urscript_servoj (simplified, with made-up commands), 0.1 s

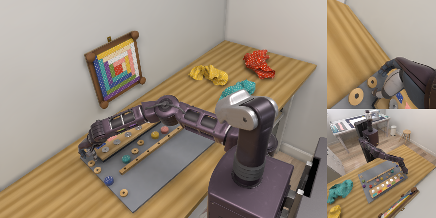R joints 95 7 -116 53 81 -45 51, 683 -4 53, 0 0 -100, 99 12 0, 39, tips 12 13 105, 20 65 105, 5 65 105, -8 34 53, -18 33 49. Torso joints 595. Base. Camera -37 399 881, 47 -62 -63, -83 -55 -9
servoj([1.6548, 0.1216, -2.0316, 0.9198, 1.4054, -0.7850, 0.8851])
rq_move(131)
set_thumb([0.012, 0.013, 0.105])
set_index([0.020, 0.065, 0.105])
set_middle([0.005, 0.065, 0.105])
set_ring([-0.008, 0.034, 0.053])
set_little([-0.018, 0.033, 0.049])
set_torso([0.595])
set_base([0.000, 0.000, 0.0000])

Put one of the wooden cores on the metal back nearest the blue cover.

servoj([1.6447, 0.1089, -2.0283, 0.9014, 1.4039, -0.7795, 0.8772])
set_ring([-0.008, 0.034, 0.054])
set_base([0.000, 0.000, -0.0001])
